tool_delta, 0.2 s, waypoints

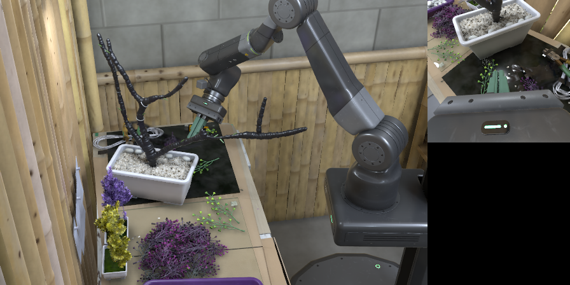R -66 1074 1494, -46 64 -61, -81 -2 58, 2. Base. Camera 1906, 0 59 81, 100 0 0

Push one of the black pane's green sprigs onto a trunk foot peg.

R614553548555493439498 B500501500
